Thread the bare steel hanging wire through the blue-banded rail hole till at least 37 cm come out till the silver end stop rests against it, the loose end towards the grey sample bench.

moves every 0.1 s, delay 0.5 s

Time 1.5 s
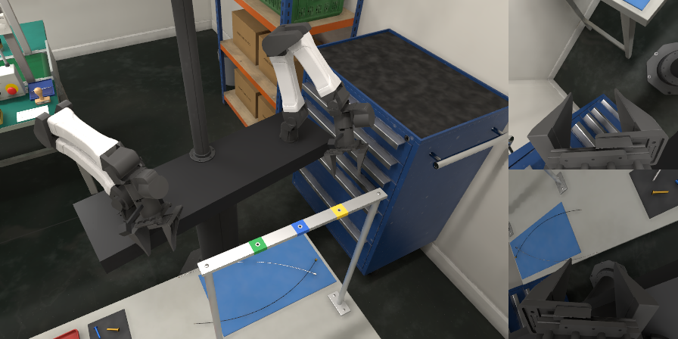C545 R437711383527590465406532509075 L575712455520586454411536529075

hold
R501500500501502500500
R503499500503504499496
R505499499506509499500
R510497498510514497491
R517493496511519495500
R525489494512523492491
R530491494512525490500
R532495496512526490491
R533500497512527491500
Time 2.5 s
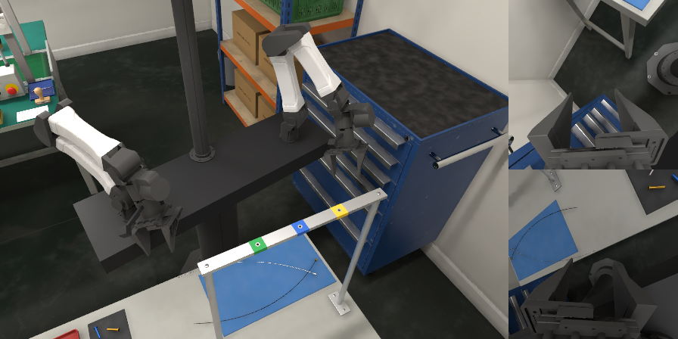C545 R436713384523592468405528514063 L575712455520586454411536529075

R533503498512528492491
R534507499512528493500
R535509499512529493491
R536512501511529493500
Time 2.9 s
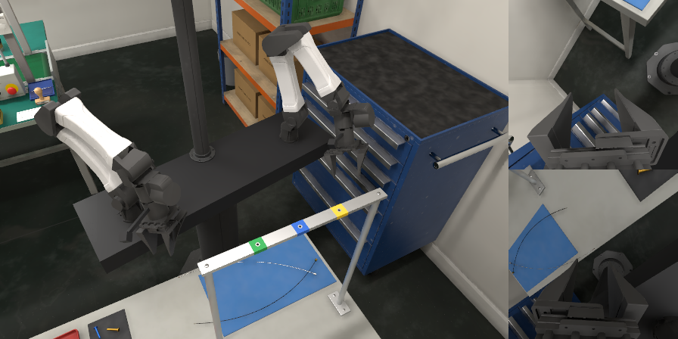C545 R439712383516596477410524537044 L575712455520586454411536529075

R535515502511529495492
R535518504511529496500
R535521505510530497500
R534524506509530498500
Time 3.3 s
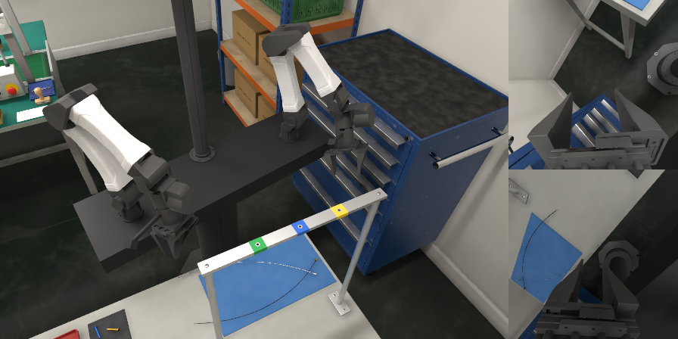C545 R445715383510598484422518560026 L575712455520586454411536529075

R534527507509529498500
R531526508508527499500
R527523507506523498500
R523516506504518497500
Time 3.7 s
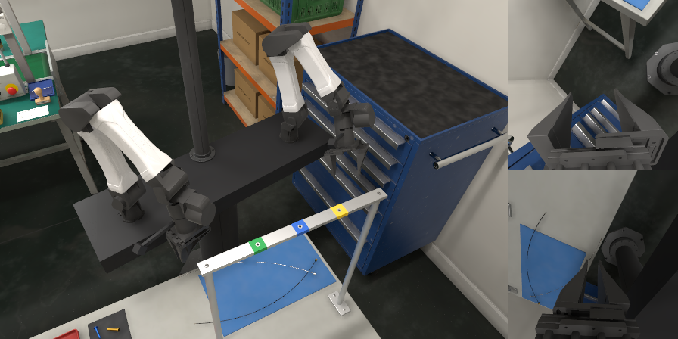C545 R451720384505600492439509579018 L575712455520586454411536529075

R519510504
hold
hold
R514503500501503497500
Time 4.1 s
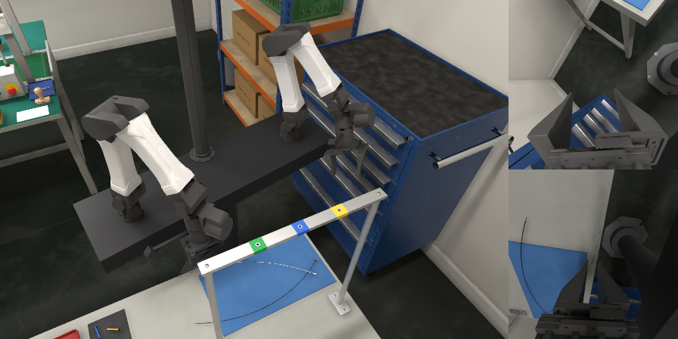C545 R457728386500600499459501591018 L575712455520586454411536529075

R512510499501506499500
R511519498501509502500
R510525498501510502500
R510526498501510502500
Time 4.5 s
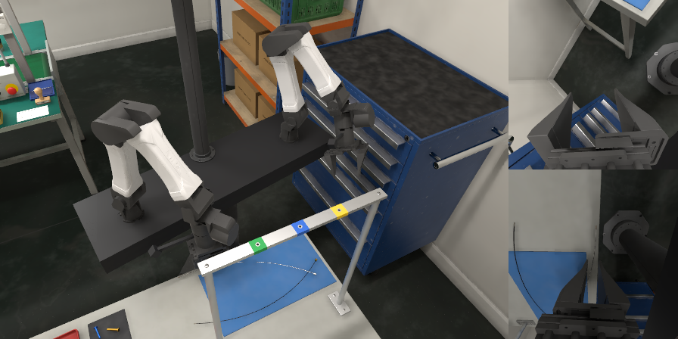C545 R458730387500600500468500595018 L575712455520586454411536529075

R510522497500509500500
R512518496
R513513495499506497500
hold
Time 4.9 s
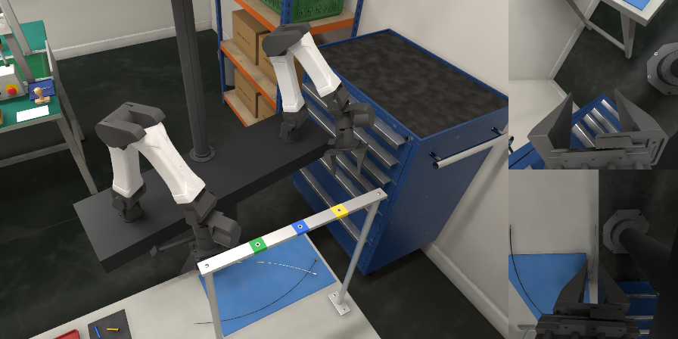C545 R459734387497600502473497596018 L575712455520586454411536529075

R512511496
hold
hold
R512511496499501496482
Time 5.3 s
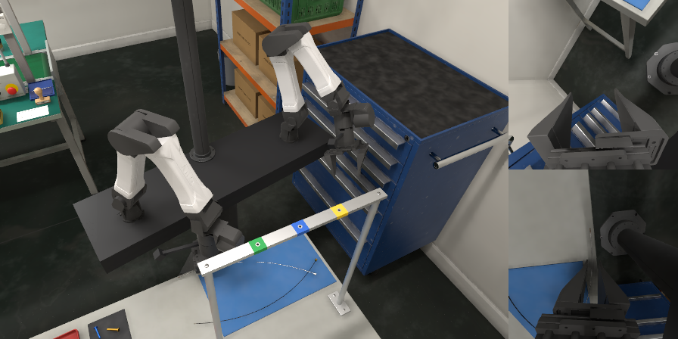C545 R458738387493600503479496598018 L575712455520586454411536529075

hold
hold
hold
R508505503
R507495503
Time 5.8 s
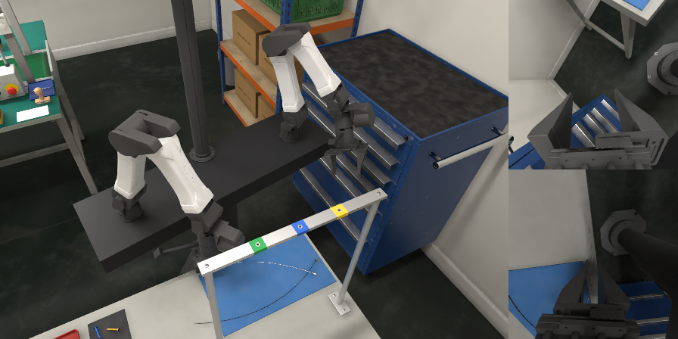C545 R458738387493600503480495598018 L575712455520586454411536529075

R506480504503500498500
R505462504503499498500
R505448504
R505444503502498498500
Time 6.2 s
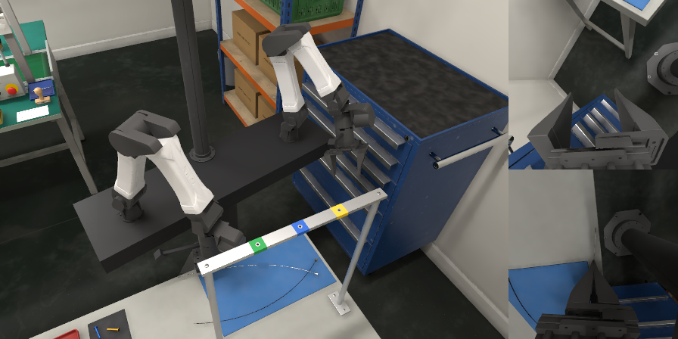C545 R459738385494600500480499598000 L575712455520586454411536529075

R503454505
R497470507
hold
hold
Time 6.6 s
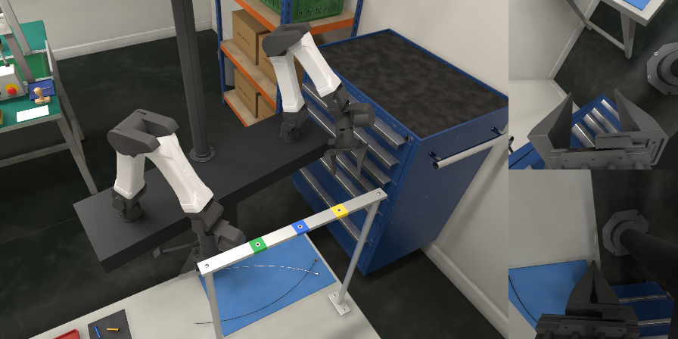C545 R459733386494600501480498598000 L575712455520586454411536529075

R501491505
hold
hold
hold
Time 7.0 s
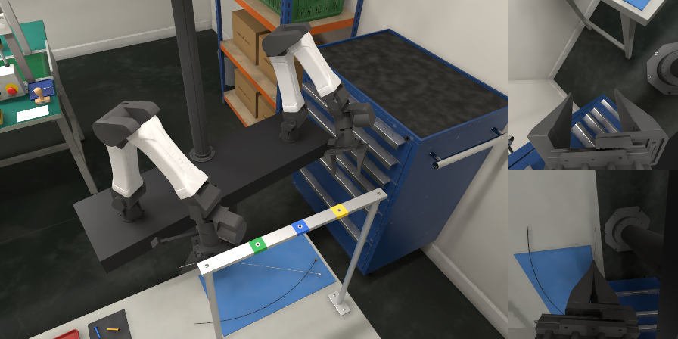C545 R459723386494600501480498598000 L575712455520586454411536529075

hold
hold
hold
hold
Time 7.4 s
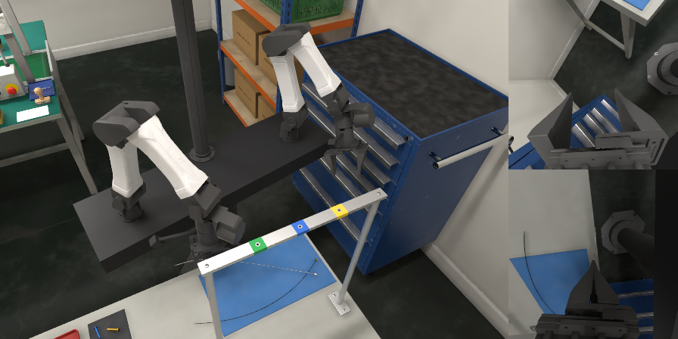C545 R458723386492600502480496598000 L575712455520586454411536529075

hold
hold
hold
hold
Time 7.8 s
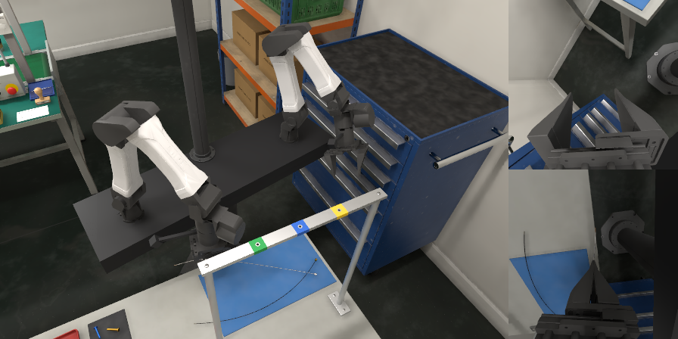C545 R458723386492600502480496598000 L575712455520586454411536529075

hold
hold
hold
hold
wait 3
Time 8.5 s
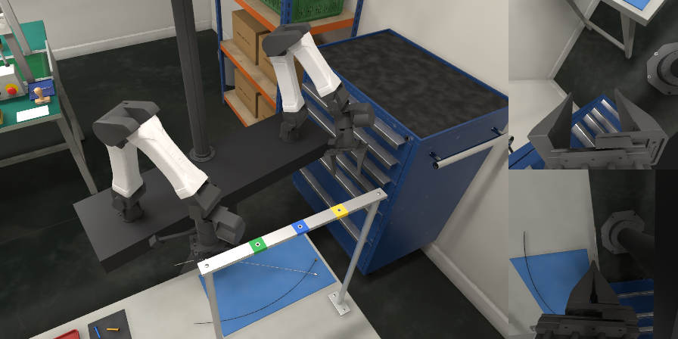C545 R458723386492600502480496598000 L575712455520586454411536529075

hold
hold
R508487501500498495500
R510480500499498492500
R513468498497498487500
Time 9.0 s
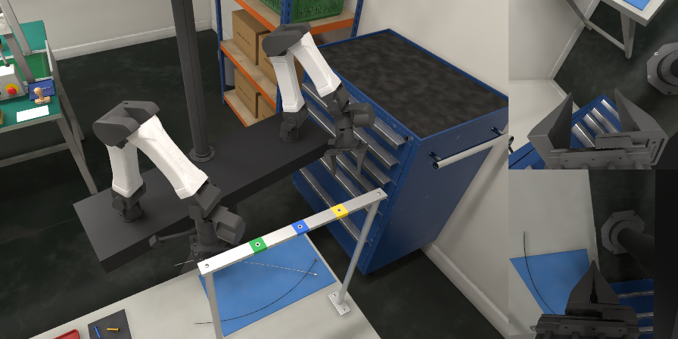C545 R458723386492600502480496598000 L575712455520586454411536529075

R516457496496498482500
R516447496494498478500
R514441496493498476500
R511438497493498475500
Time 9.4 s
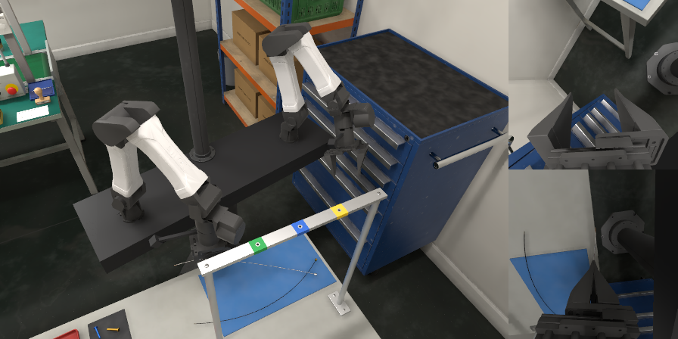C545 R458723386492600502480497598000 L575712455520586454411536529075

R508438497492499475500
R507440497492499475500
R508442498491500475500
R510444496491500475500
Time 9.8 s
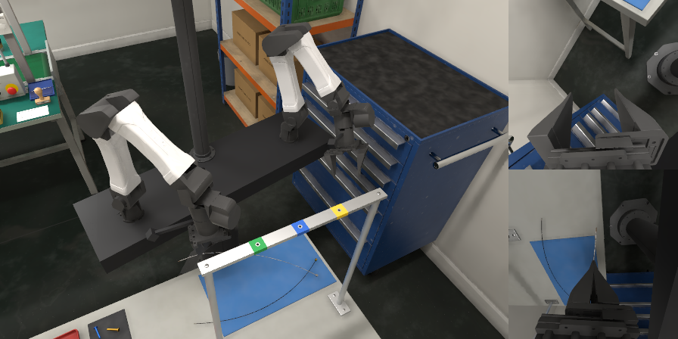C545 R463710384512599494480509598000 L575712455520586454411536529075

R512444495491501475500
R517444491491503474500
R522441489490504472500
R528437486490505469500
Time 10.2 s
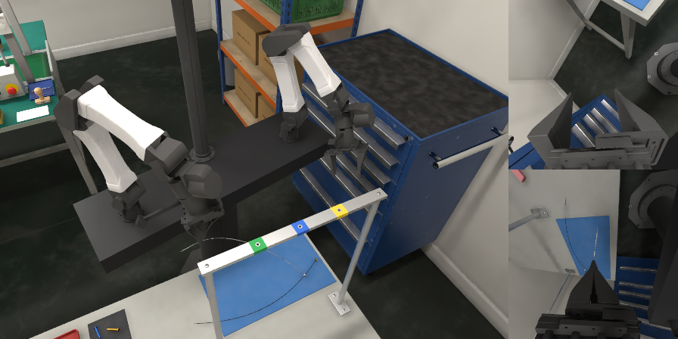C545 R465693382536592483484524596000 L575712455520586454411536529075

R532433485490507468500
R535429482491508466500
R537424480492508466500
R539420478492509465500
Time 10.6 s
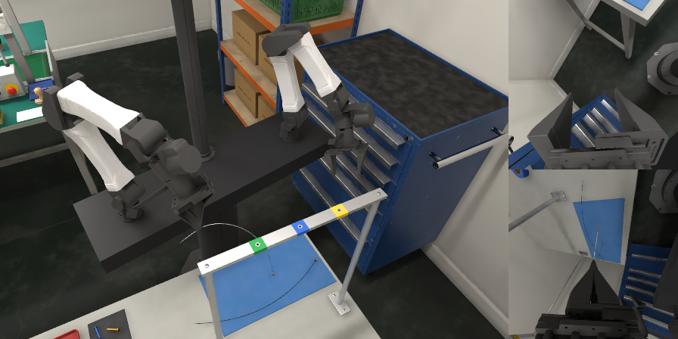C545 R466681381553581475492534594000 L575712455520586454411536529075

R540416476493510465500
R542413474495511465500
R544415471497512466500
R547419468500513468500
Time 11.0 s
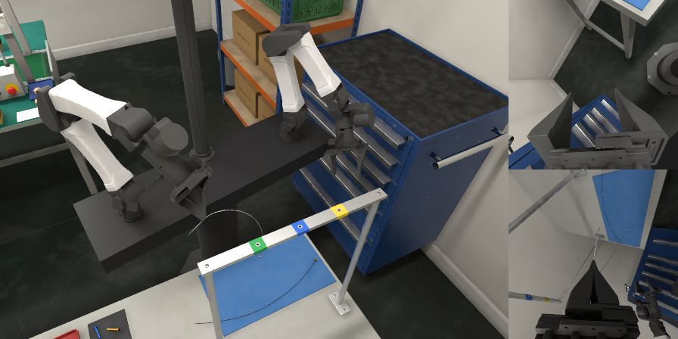C545 R473667378568564466506542591000 L575712455520586454411536529075

R548424465502514470500
R549428463503514472500
R550431461504515473500
R549437462505514474500
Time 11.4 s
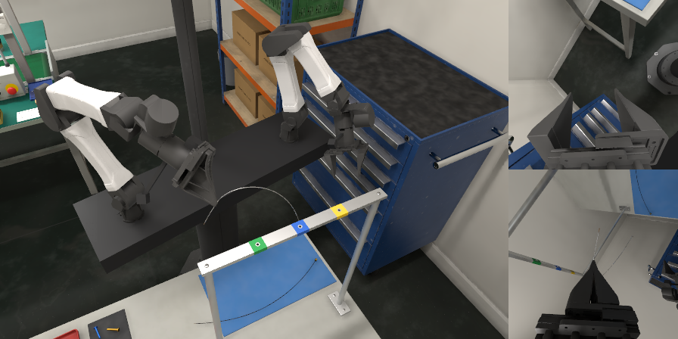C545 R483647372580542457525541587000 L575712455520586454411536529075

R546444464506513476500
R539455469506512479500
R532464473505510482500
R526471478505509485500
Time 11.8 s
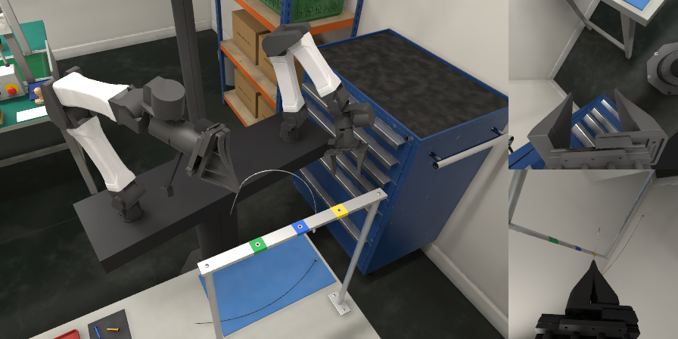C545 R497629364583524450542532585000 L575712455520586454411536529075

R522477482504507487500
R516481486
R510485491501505492500
hold
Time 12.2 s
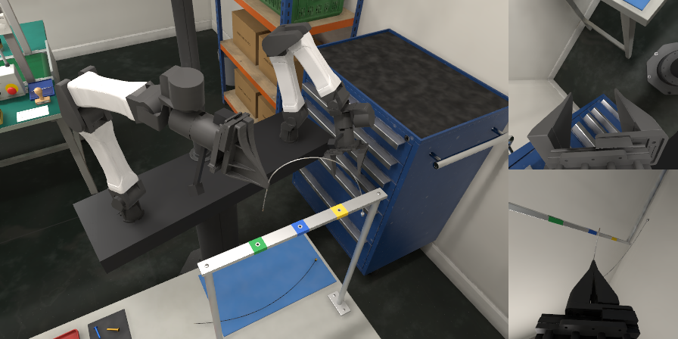C545 R508618355582514444553520582000 L575712455520586454411536529075

hold
hold
R505488497499502495500
R505488497
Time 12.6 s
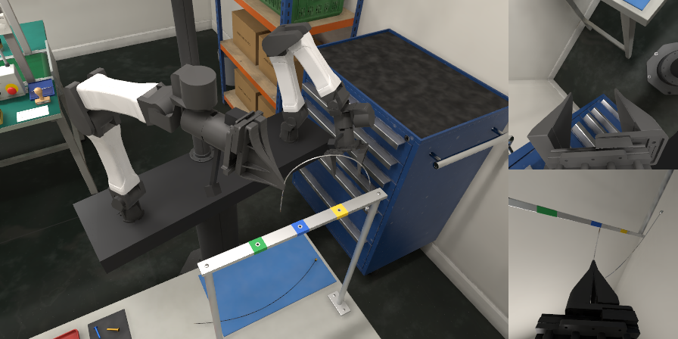C545 R514614351580510441558512580000 L575712455520586454411536529075

hold
hold
hold
hold
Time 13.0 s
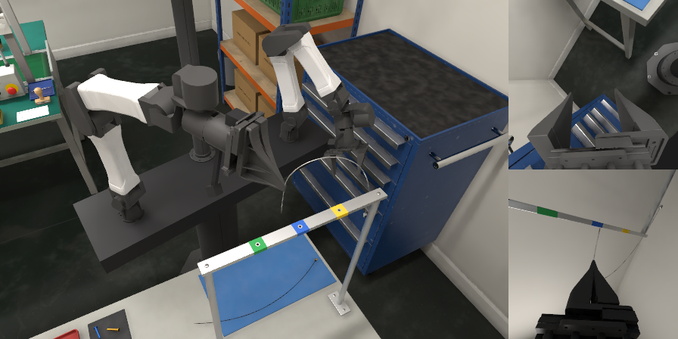C545 R514614351579510439560511579000 L575712455520586454411536529075

R508487494500501497500
R511488490500500500500
R514491485501500502500
R514501483502499505500
R514511483
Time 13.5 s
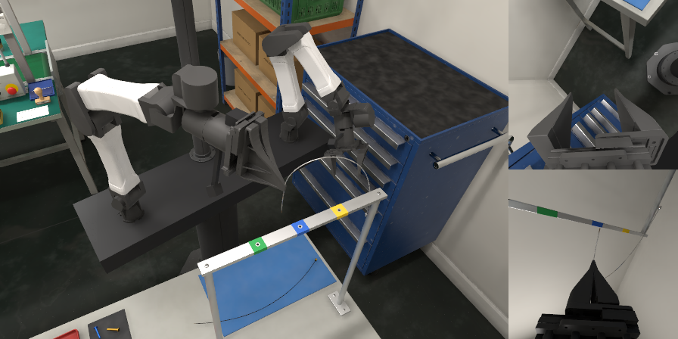C545 R514614351579509439560511579000 L575712455520586454411536529075

R513516483
R513516486
R511512490
R510508493
